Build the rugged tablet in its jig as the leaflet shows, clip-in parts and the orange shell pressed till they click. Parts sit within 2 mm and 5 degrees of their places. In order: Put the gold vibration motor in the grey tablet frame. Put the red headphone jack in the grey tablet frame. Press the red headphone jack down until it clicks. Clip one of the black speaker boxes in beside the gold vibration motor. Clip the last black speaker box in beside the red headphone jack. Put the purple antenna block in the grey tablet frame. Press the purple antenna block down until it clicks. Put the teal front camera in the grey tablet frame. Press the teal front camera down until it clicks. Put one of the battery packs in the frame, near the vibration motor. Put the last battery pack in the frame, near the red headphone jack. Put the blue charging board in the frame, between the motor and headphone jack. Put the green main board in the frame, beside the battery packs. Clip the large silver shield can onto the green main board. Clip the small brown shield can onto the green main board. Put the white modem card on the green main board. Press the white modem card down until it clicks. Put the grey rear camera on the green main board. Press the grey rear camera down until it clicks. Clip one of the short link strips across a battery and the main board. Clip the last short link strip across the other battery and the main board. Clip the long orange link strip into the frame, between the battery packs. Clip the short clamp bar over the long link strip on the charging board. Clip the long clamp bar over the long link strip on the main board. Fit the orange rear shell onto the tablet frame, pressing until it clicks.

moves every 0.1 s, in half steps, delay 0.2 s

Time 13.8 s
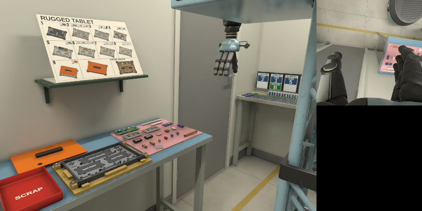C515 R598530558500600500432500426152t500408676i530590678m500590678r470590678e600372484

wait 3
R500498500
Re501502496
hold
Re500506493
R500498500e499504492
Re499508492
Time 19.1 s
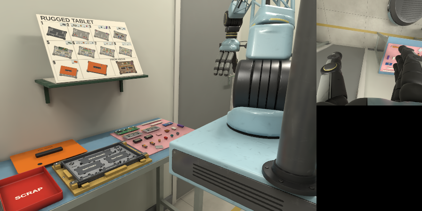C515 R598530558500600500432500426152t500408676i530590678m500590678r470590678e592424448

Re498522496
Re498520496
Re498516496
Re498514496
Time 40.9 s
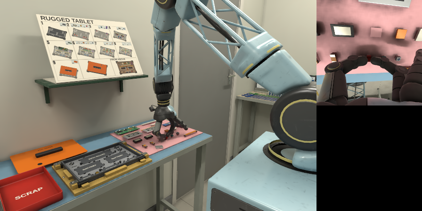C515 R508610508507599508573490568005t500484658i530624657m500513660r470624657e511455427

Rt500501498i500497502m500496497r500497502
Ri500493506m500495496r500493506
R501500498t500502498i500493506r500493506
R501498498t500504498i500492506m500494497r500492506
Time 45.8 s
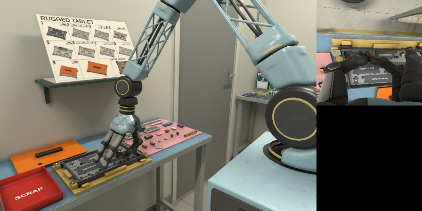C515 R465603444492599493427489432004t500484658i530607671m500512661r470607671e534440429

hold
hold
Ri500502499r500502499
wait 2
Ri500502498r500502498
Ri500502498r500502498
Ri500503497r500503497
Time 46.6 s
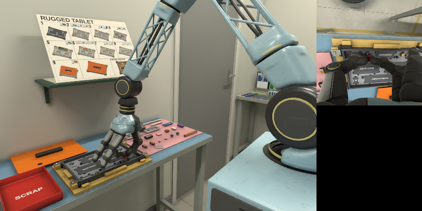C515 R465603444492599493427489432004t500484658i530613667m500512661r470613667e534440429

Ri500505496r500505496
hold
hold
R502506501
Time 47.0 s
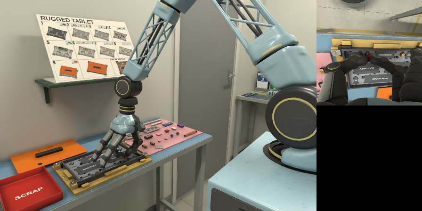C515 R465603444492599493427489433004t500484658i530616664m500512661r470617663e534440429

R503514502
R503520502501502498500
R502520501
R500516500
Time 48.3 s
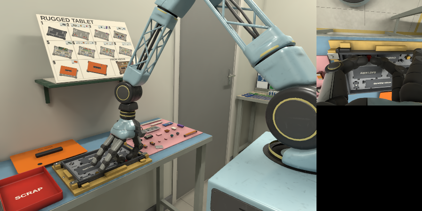C515 R465609445492599493426490433004t500484658i530620661m500512661r470620661e531443430

Rm500502500
Rt500495500i500503497m500505500r500503497
Rt500497500i500505496m500504499r500505496
Ri500505495r500505495
Ri500504497r500504497
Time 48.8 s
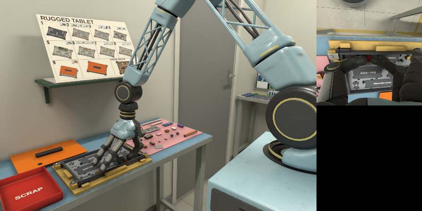C515 R465609445492599493426490433009t500482658i530618662m500515661r470618662e531443430

hold
Ri500504496r500504496
Ri500503497r500503497
R500496500
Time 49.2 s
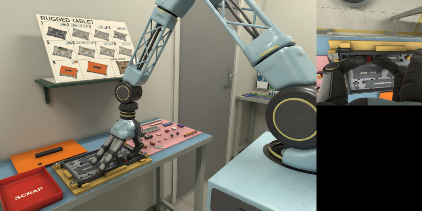C515 R465609445492599493426490433014t500480658i530623659m500518660r470623659e531443430

R500492500i500504497r500504497
R500482500
R500474500i500502498r500502498
R500458500
R500450500
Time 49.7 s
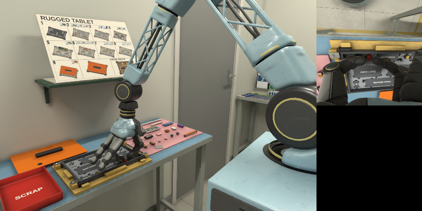C515 R465606445492599493426490433014t500480658i530625657m500518660r470625657e533441429

R500464500
R500486500
hold
hold
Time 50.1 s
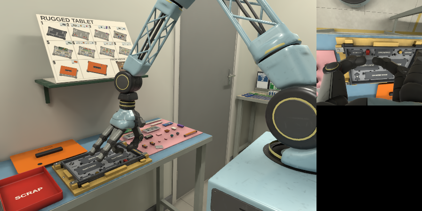C515 R465598445492599493426490433014t500480658i530625657m500518660r470625657e537437426

Rt500501500
Rt500507505i500486512m500495503r500486512
Rt500529510i500450529m500496518r500450529
Rt500549507i500416532m500500526r500416532
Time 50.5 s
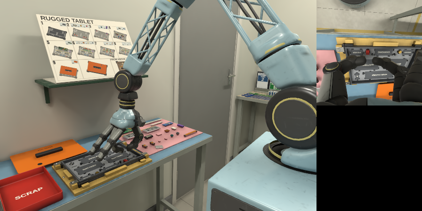C515 R465598445492599493426490433014t500480658i530625657m500518660r470625657e537437426

Rt500562492i500407521m500496522r500407521
Rt500546489i500436507r500436507
Rt500532485
Rt500521486i500485498m500486500r500485498
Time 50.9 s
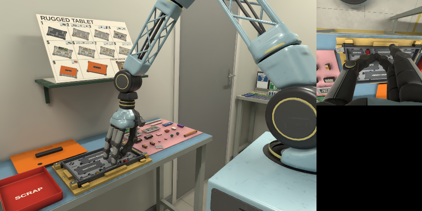C515 R465598445492599493426490433000t500514673i530551691m500527688r470551691e536437426

Rt500511491i500488495m500476495r500488495
Rt500501495i500488481m500469481r500488481
Rt500486499i500495460m500472458r500495460
Rt500474503i500502451m500479448r500502451
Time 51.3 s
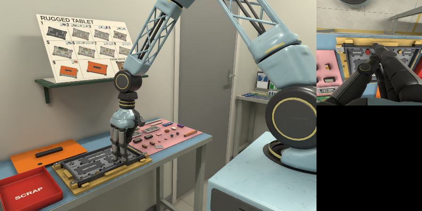C515 R465598445492599493426490433000t500524674i530514689m500540692r470514689e536437426

Rt500477503i500510466m500481457r500510466
Rt500480507m500481464
Rt500488502i500506497m500495485r500506497
Rt500494501i500504496m500499493r500504496
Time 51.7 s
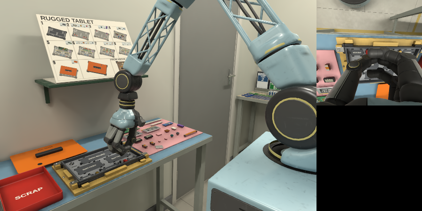C515 R465598445492599493426490433000t500508672i530507639m500523650r470507639e537437426

Rt500495502
R502496501503500495500t500498502m500498498
R503492502507498493500t500500502
R503492502510498490500t500501501
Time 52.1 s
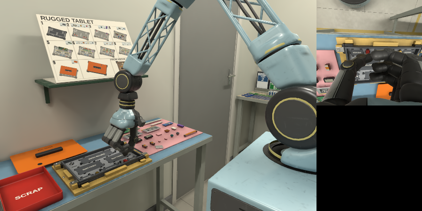C515 R465598445492599493426490433000t500498674i530514633m500517634r470514633e537437426

R505496506510500490500
Rt500501500
R500500503t500501500m500499499
R502500501501500498500t500502500
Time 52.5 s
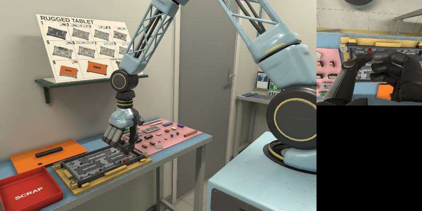C515 R466597446498600499426498432000t500498676i530514633m500516633r470514633e533436421

Rm500499499
hold
R502500501
R502506501
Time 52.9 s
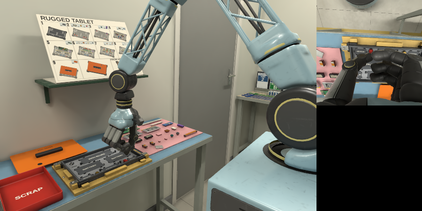C515 R466597446500600500427500432000t500500676i530514633m500515632r470514633e532436420

R500516500
R500522500
R500524500
R500520500
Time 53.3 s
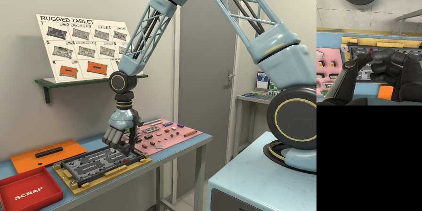C515 R466599446500600500426500432000t500500676i530514633m500515632r470514633e531437421

R500516500
R500514500
R502516501500500503500
R503528502t500499501
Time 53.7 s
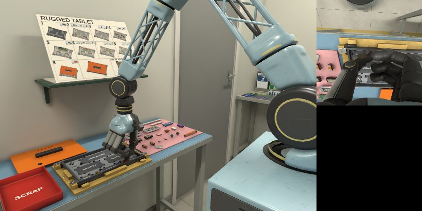C515 R466603446500600500426500432000t500501675i530514633m500515632r470514633e528439423

R503540502t500497502
R500538500t500496503
R497530498
R493510493t500493507
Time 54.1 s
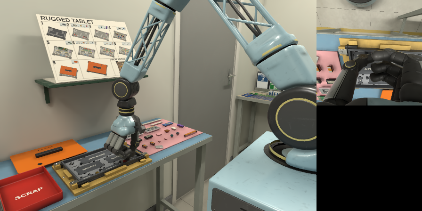C515 R467605447498600500426499432000t500506670i530514633m500515632r470514633e528440424

R490492490t500488511
R491480491t500487510
R495474497
R500468500t500492504
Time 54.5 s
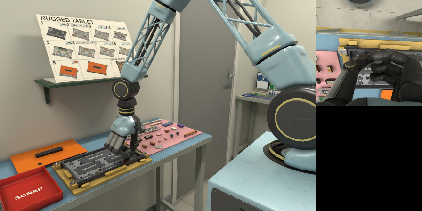C515 R466604446498600500427498432000t500503675i530514633m500515632r470514633e529439423

R500466500t500501499
R501480498t500505497
hold
R500500500
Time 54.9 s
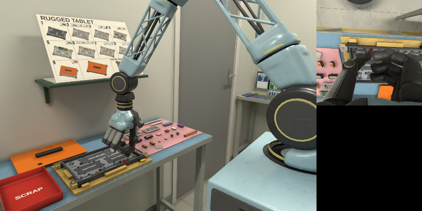C515 R466598446499600500427499432000t500495679i530514633m500515632r470514633e532437421

hold
Rm500500501
Rt500487505i500508515m500504514r500508515
Rt500457509i500540539m500524537r500540539
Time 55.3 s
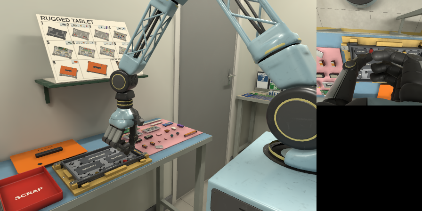C515 R466597446499600500426499432000t500499677i530514633m500515632r470514633e532436420

Rt500432506i500582536m500555544r500582536
Rt500429498i500594510m500567529r500594510
Rt500441490i500570488m500547510r500570488
Ri500535483m500526499r500535483
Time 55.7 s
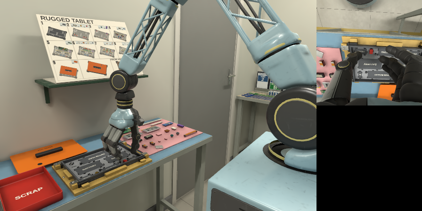C515 R466597446499600500426499432098t500443686i530589674m500565679r470589674e532436421

Ri500513491r500513491
Rt500493497i500505496r500505496
R500498503t500499499m500498500
R502490511t500504500m500494500
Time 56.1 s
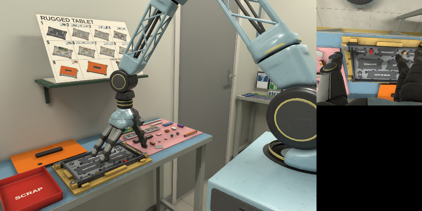C515 R466597446499600500426499432152t500409676i530623658m500590678r470623658e532436421

R503482524t500508500m500491500
R504480542t500510500m500490500
R506484561t500510499m500490499
R509490580502500501500t500509499m500490499
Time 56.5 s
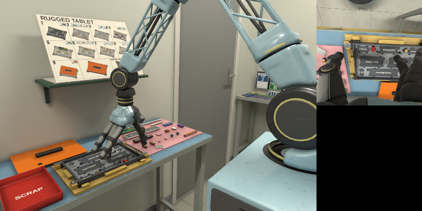C515 R467595449499600500426499432145t500414676i530625657m500582679r470625657e534436421

R510494596t500507499m500490499
R511498601502502501500t500506500m500490500
R512502604502502501500t500507500m500489500
R511504601t500508500m500489500
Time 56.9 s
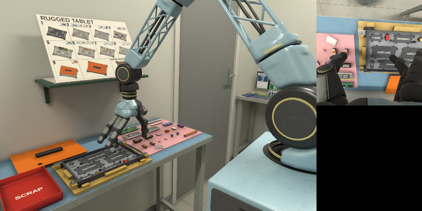C515 R468593467498600501426499432121t500425676i530625657m500569678r470625657e538438427

R511504599504500501500t500508500m500488500
R511508589t500508500m500488500
R509512573503502502500t500509500m500488500
R506518553t500509500m500489500
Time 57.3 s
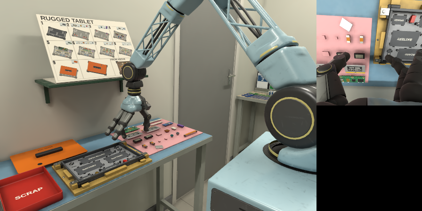C515 R471593488498600502426500433100t500433676i530625657m500556678r470625657e540443437

R503520534t500509500m500489500
R500514514t500509500m500488500
Rt500510500m500488500
Rt500509500m500488500
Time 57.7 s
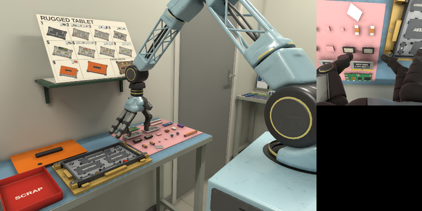C515 R472597498497600503426499433077t500442676i530625657m500542678r470625657e540449444

Rt500510500m500489500
Rt500511500m500495500
Rt500512500m500495500
Rt500512500
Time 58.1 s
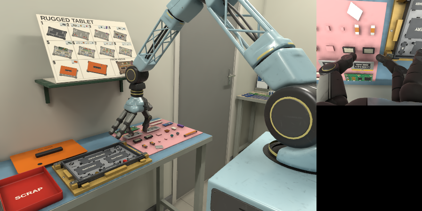C515 R472597498497600503425500433053t500452676i530625657m500528678r470625657e540449444

Rt500512500
Rt500512499
Rt500506498i500499501m500490497r500499501
Rt500501500i500499500m500500501r500499500
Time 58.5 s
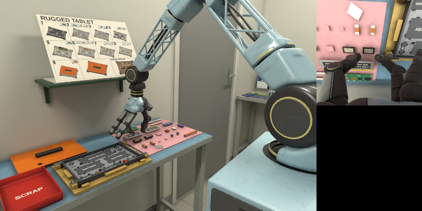C515 R472597498497600503425500433036t500466676i530625657m500525678r470625657e540449444

Rt500502501m500502501
Rt500505499m500496499
Rt500503500m500502500
Ri500503497r500503497
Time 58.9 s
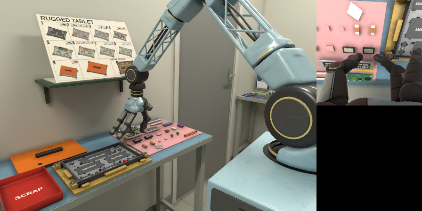C515 R472597498497600503425500433030t500470676i530620661m500523678r470620661e540449444

R500504500i500503497r500503497
R500512500502498501500i500506495r500503497
R500524500i500507494r500503497
R500530500504498501500
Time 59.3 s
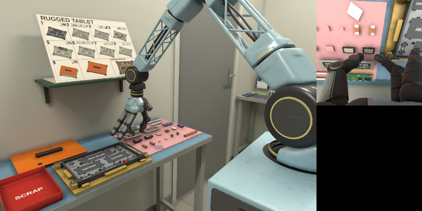C515 R472598498496600503426500433028t500473676i530618663m500524678r470617663e540449444

R500532500
R500526500
R502518501r500506495
R500508500
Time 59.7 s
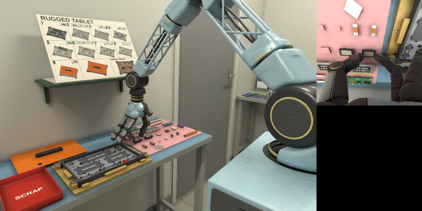C515 R472605498496600505426501432029t500473676i530625657m500524678r470615665e537452446

hold
R500502500r500505496
Rm500501501r500505496
Rt500502500m500498500r500506494
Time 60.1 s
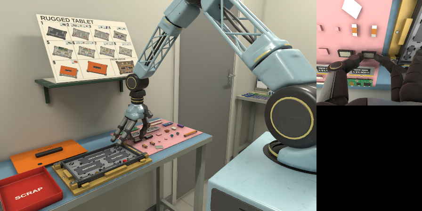C515 R472605498496600505426501432028t500472676i530625657m500524678r470618663e537452446

Rt500506500m500495500
Rt500509500m500491500
Rt500502500m500499500
Rt500504499i500499501m500493498r500503497
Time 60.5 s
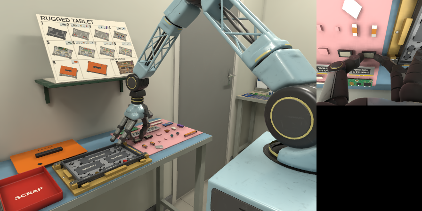C515 R472605498496600505426501432026t500474676i530625657m500524678r470620661e537452446

Rt500506498i500495504m500489496r500499500
Rt500508498i500491508m500486496r500496503
Rm500487496r500494504
Ri500492506r500496503
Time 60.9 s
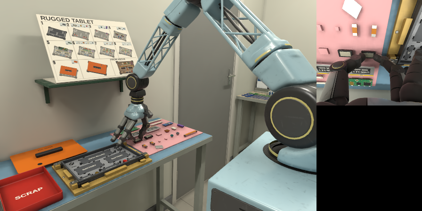C515 R472605498496600505426501432020t500477676i530621660m500521678r470616664e537452446

R502502501i500492506r500498501
Ri500492506
R502500501i500492505r500501499
R500494500i500496502
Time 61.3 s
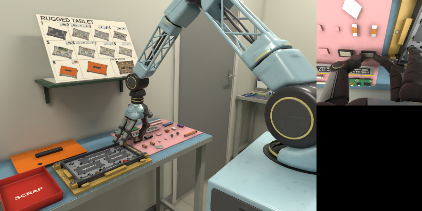C515 R472605498496600505426501432020t500478676i530612667m500521678r470606671e537452446

R500478500
R496464492500506500500i500496502
R487456474499518502500i500494503r500504497
R478458455497532500500i500493504
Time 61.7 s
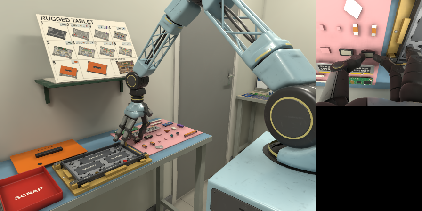C515 R472602498496600505426501433020t500477676i530606671m500521678r470604673e538451445

R473466441497548500500
R470478435497558500500i500495502
R470490435496562499500
R473494441496562499500
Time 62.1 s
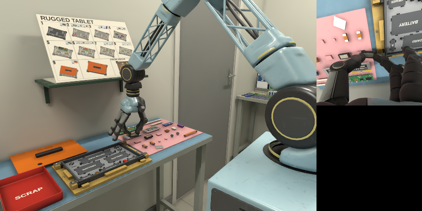C515 R466594487497600505408499460020t500477676i530598675m500521678r470602674e534444434

R475498445496562499500i500498501
R475498448496562499500
R476500451497562500500
R478500452497562500500
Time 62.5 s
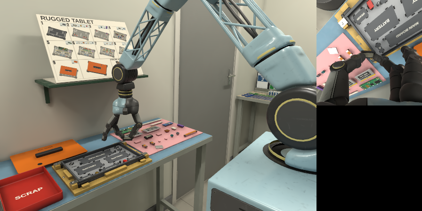C515 R461593475498600503400498505020t500477676i530595676m500521678r470602674e526442424

R479500451497562500500
R478500452497562498500
R479500453497562498500
R478500455498562499500
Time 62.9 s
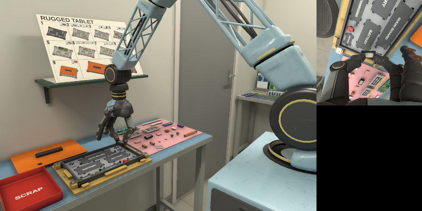C515 R456594465499600501413499549020t500477676i530595677m500521678r470602674e519441415

R479500453498562499500
R479500453498562499500
R478500455500562497500
R478500455500562497500
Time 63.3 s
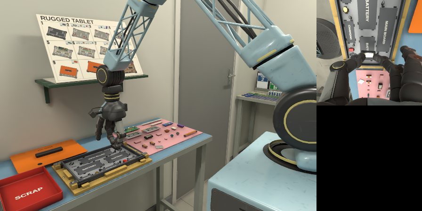C515 R452594456501600500439500580020t500477676i530595677m500521678r470602674e515441408

R478500452500564497500
R478500452500564497500
R478498452500562497500
R476500451500562497500
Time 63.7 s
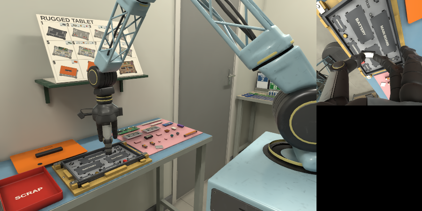C515 R447594445502600498488502599020t500477676i530595677m500521678r470602674e508441396

R475502448500562497500
R475502443501562496500
R474504440501562496500
R472506439501558496500
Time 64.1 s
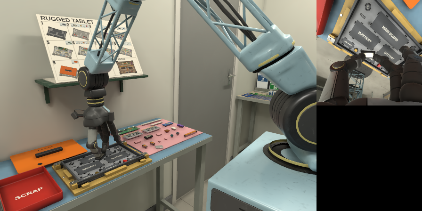C515 R443594435503600497527502596020t500477676i530595677m500521678r470602674e504442388

R475510443502552497500
R476512451501542498500
R482518460501532498500
R489518477500520497500
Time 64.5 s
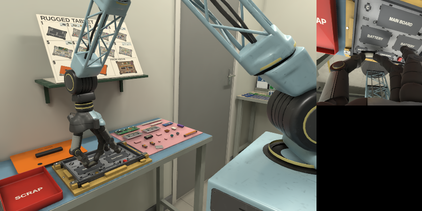C515 R436596422505600496566500575020t500477676i530595677m500521678r470602674e498445375

R495510489500510500500
hold
hold
R500500500
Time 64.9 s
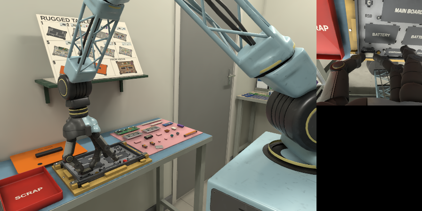C515 R435598419505600496573499568020t500477676i530595677m500521678r470602674e496447372

Ri500506497r500502499
hold
R500500500i500506497
Ri500506497r500502499
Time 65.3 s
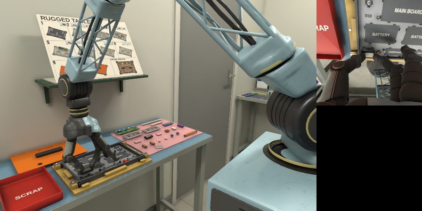C515 R435598419505600496573500568020t500477676i530598675m500521678r470602674e496447372

Ri500506497r500502499
Ri500506497
Ri500505497r500502499
Ri500505497r500502499
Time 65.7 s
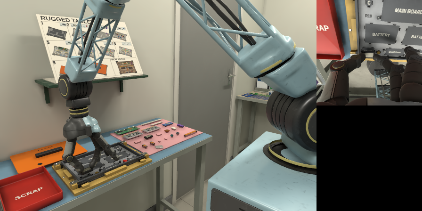C515 R435598419505600496573500568020t500477676i530605671m500521678r470604673e496447372

hold
hold
R500506500e492506494
R500514500
R500520500
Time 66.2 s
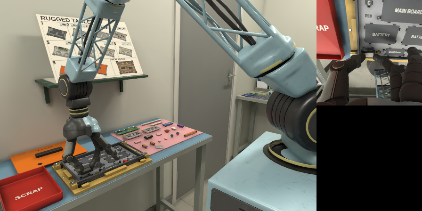C515 R435598419505600496573500568020t500477676i530610669m500521678r470606672e496447372

R502522501500502500500
R502518501
R500514500
R500514500
